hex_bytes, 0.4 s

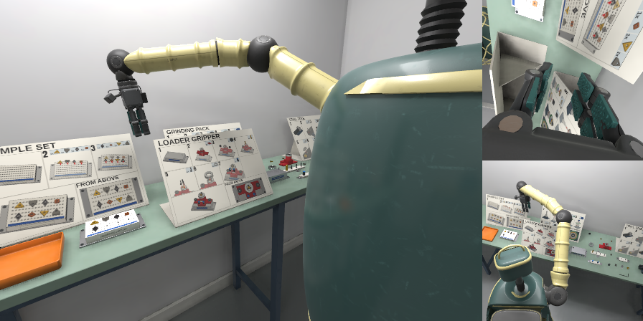R -379 108 805, 10 99 6, -55 1 83, 42. Base. Camera 1276, -1 28 96, 100 2 0

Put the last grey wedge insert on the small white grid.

8008008008008008009F080180077B
